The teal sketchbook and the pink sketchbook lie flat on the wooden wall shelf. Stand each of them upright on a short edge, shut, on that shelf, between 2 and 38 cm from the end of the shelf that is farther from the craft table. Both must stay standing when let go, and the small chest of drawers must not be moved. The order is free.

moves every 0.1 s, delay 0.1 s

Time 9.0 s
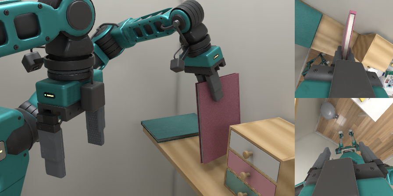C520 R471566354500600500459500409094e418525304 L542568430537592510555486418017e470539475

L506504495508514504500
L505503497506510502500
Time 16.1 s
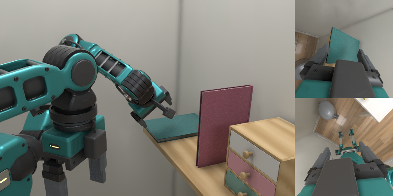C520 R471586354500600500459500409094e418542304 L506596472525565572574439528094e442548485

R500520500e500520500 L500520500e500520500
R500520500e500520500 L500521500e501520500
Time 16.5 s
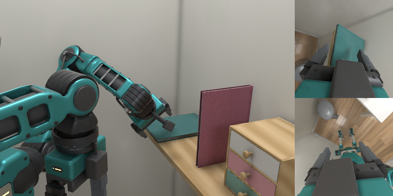C520 R471595354500600500459500409094e418551304 L506605472525565572574439528094e442557485

R500518500e500520500 L500518500e500519499
R500514500e499518502 L500514500e499518499
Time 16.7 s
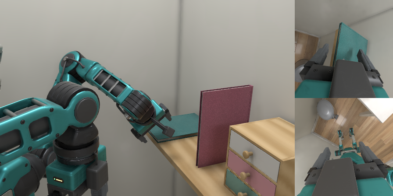C520 R471599354500600500459500409094e418556304 L506609472525565572574439528094e442562485

R500508500e499513502 L500508500e498513499
Le499505499
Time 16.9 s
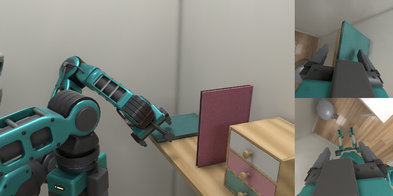C520 R471602354500600500460500409094e418560304 L506612472525565572575440528094e442566485

hold
R500501500
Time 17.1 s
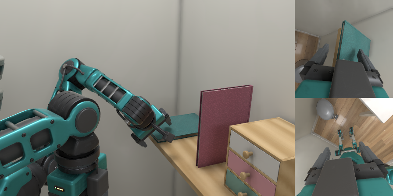C520 R471602354500600500459500409094e418561304 L506612472525565572574439528094e441567485

hold
hold
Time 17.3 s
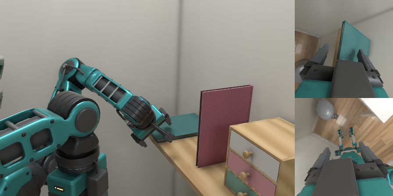C520 R471602354500600500460500409094e418561304 L506612472525565572574439528094e441567485

L502505501
L508514504500499501500
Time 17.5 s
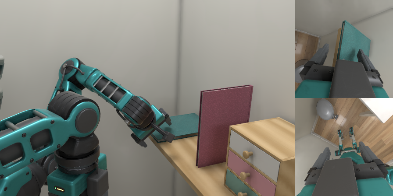C520 R471602354500600500459500409094e418561304 L506613472525565572574439528094e441567485

L510519505
L505517503
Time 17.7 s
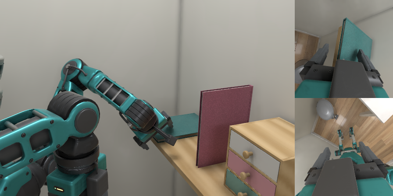C520 R471602354500600500459500409094e418561304 L508616473524564573574439529094e443568485

L501517501
L500515501
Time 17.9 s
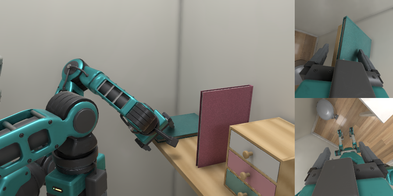C520 R470602354500600500459500409094e418561304 L508616473526562574572436528094e444568485

L497513500498501505500
L492512498498501503500
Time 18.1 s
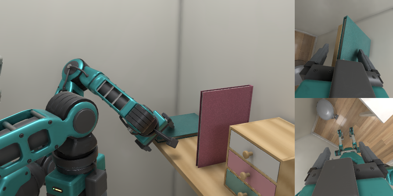C520 R470602354500600500459500409094e418561304 L509616473527561574571435528094e444568485

L485513495499501502500
L480512493500500501500
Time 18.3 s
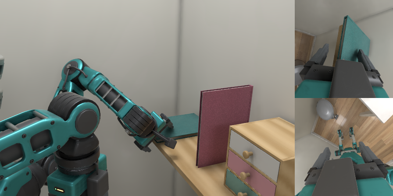C520 R471602354500600500459500409094e418561304 L507617472530560575569432526094e443568485

L479512493500500499500
L479512493500500498500
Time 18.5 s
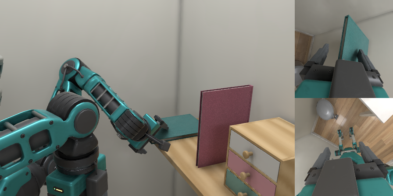C520 R470602354500600500459500409094e418561304 L503617471532556576566429525094e442567485

L480512493500500499500
L482512495499500500500
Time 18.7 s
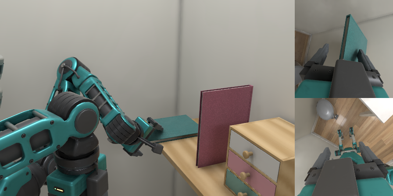C520 R471602354500600500459500409094e418561304 L499618469536553577562425523094e440567485

L486511497499500502500
hold
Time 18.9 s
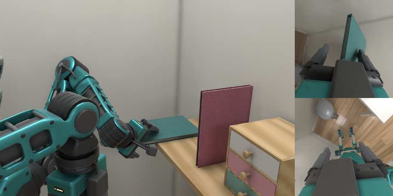C520 R471602354500600500459500409094e418561304 L497618468538551578559422522094e439566484

hold
L497510500497500505500
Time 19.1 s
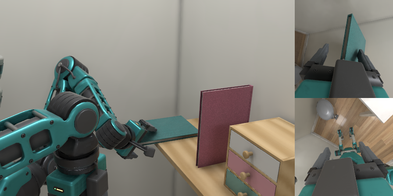C520 R471602354500600500459500409094e418561304 L496618468538550578558422522094e439566484

hold
hold
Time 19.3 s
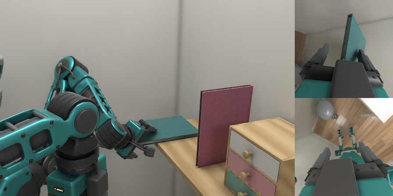C520 R471602354500600500459500409094e418561304 L496618468538550578558422522094e438566484

L499503500498501506500
L504497500498502506494
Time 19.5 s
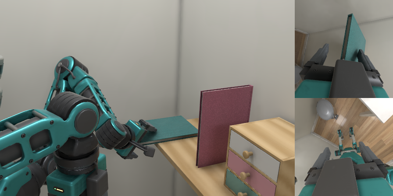C520 R471602354500600500459500409094e418561304 L496618468538550578559422522094e438566484

L516492499498502504500
L525488499499501502480
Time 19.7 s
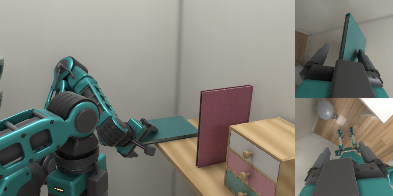C520 R471602354500600500459500409094e418561304 L498617468538552576561424522094e438566484

L516484499
L504479499500500500475
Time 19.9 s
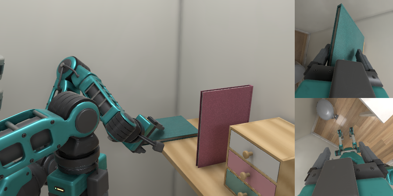C520 R471602354500600500459500409094e418561304 L503614468537553576563425522079e440566483

L500471500
L502465501500500500479
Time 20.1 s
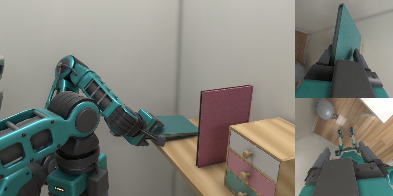C520 R471602354500600500459500409094e418561304 L503609468537553576562425522061e439565483

L507462502
L512461504500500500480
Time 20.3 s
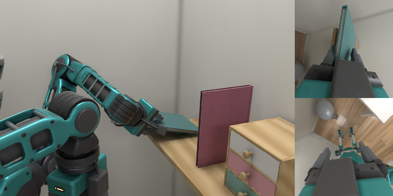C520 R471602354500600500459500409094e418561304 L504601468537553576562425522046e437564482

L515465505
L516471506500500500479
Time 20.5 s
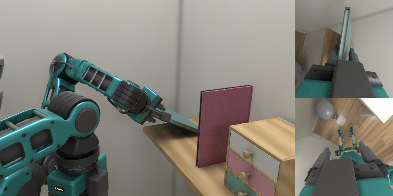C520 R471602354500600500459500409094e418561304 L507592469537554576562425522032e436562481

L514479505
L510487503501500500478
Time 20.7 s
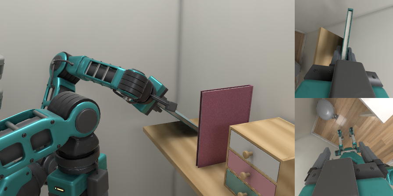C520 R471602354500600500459500409094e418561304 L511586470537554576562425523018e436561479

L506493502
L504495501
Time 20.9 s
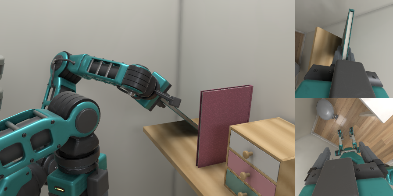C520 R471602354500600500459500409094e418561304 L512584471537554576563425522017e437560478

L502497501
L500498500
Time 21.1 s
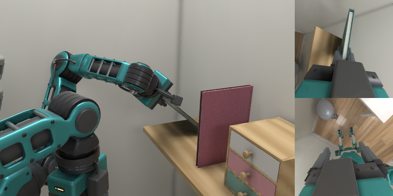C520 R471602354500600500459500409094e418561304 L513584471537554576563426522017e438560478

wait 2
L500499499501500499500
L500498500501501499500
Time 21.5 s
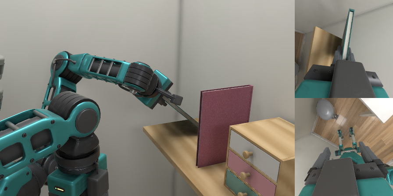C520 R471602354500600500459500409094e418561304 L513583471537554576563426522017e437560478

L500495501500504501500
L501492502499508503500
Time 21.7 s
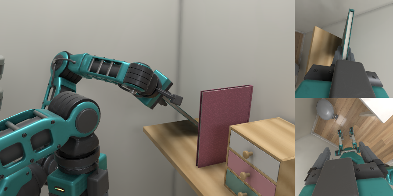C520 R471602354500600500459500409094e418561304 L513583471537553576563425522017e437560478

L502488502499512506500
L502485503500515508500
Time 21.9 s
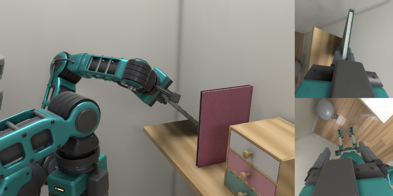C520 R471602354500600500459500409094e418561304 L513582472540555573566427519017e436561480

L502484504500517509500
L504484505500519509500
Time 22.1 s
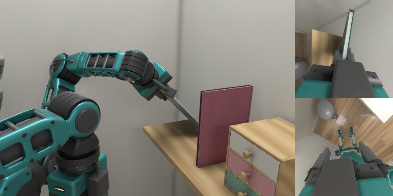C520 R471602354500600500459500409094e418561304 L514579472545559567572432511017e435563482

L505486504501519509500
L505489504502519510500
